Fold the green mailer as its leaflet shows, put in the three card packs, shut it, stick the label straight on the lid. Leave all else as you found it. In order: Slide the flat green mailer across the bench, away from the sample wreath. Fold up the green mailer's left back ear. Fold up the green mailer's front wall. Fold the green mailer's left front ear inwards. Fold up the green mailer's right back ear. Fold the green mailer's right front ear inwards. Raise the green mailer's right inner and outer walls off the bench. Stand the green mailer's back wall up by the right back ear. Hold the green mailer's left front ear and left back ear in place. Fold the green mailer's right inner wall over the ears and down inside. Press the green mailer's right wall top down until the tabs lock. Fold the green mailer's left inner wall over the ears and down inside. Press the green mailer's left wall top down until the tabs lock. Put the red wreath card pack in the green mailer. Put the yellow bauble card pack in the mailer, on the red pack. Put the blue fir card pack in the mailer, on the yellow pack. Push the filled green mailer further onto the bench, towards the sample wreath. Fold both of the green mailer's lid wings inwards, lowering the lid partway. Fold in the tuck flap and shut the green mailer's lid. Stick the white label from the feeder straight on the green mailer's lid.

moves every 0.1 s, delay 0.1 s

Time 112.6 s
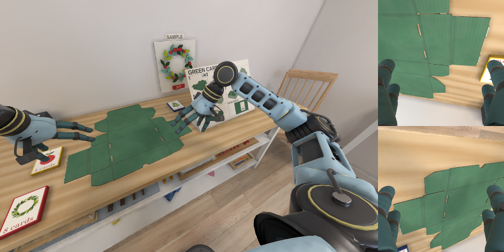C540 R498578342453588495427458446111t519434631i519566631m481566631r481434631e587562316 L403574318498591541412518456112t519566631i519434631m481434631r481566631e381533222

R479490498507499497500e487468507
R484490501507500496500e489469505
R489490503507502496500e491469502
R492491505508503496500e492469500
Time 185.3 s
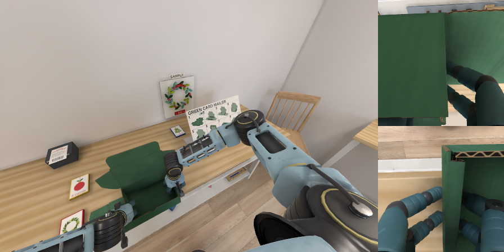C540 R482659322497600506410500456003t519497628i519516629m481516629r481497628e550567327 L431659298479585549408500460000t518508630i519495630m481493630r481505630e385580232

Rt500497500i500502500m500502500r500497500
Rt500496500i500504500m500504500r500496500
Rt500489501i500507501m500507501r500488501
Rt500486502m500507501r500485501
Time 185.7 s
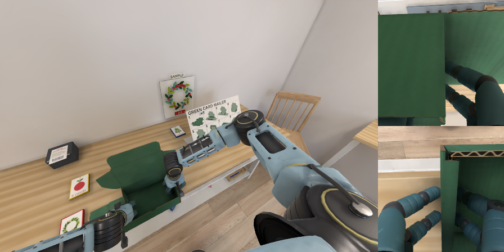C540 R482659322497600506410500456011t519492628i519520629m481520629r481492629e550567327 L431659298479585549408500460000t518507630i519495630m481493630r481505630e385580232

Ri500502502m500503502r500488502
Rt500495501i500498501m500498501r500494501
R500490500499500501500t500498501i500497501r500498501
R499477501497500502500
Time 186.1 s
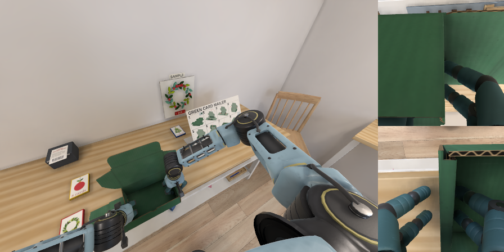C540 R482659322497600506410500456026t519480630i519522631m481523631r481480631e550567327 L431659298479585549408500460000t518507630i519495630m481493630r481505630e385580232

R498468502496499503500
R498465502495499504500
R499466503495499504500
R502470505494500504500 Li501532477m501529481r501473483
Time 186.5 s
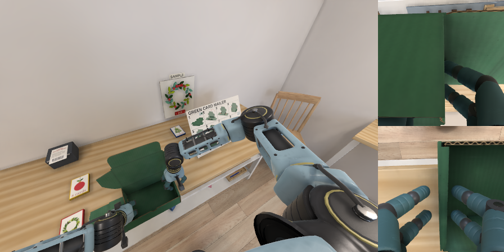C540 R481648323493600501411494455026t519479631i519521631m481521631r481479631e554563327 L431659298479585549408500460000t518507630i519495630m481493630r481505630e385580232

R508484506494500503500 Li501532477m501529481r501473483
R513499507495499503500 Li501532477m501529481r501473483
R511510506497499502500 Li501532477m501529481r501473483
R507512503e504503499 Li501532477m501529481r501473483
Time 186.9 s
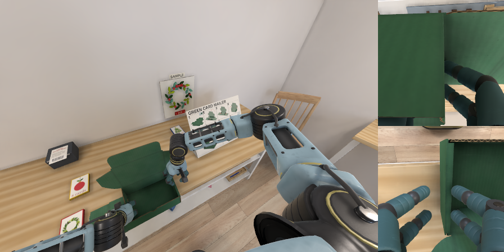C540 R484643325488599494412487455025t519479631i519521631m481521631r481479631e561561327 L431659298479585549408500460000t518507630i519495630m481493630r481505630e385580232

R502511500e499502500 Li501532477m501529481r501473483
R501511500500500500500e497504500 Lt500479488i501532477m501529481r501473483
R501512500i500500501m500500501e498505500 Li501532477m501529481r501473483
R502510500e498504500 Li501532477m501529481r501473483
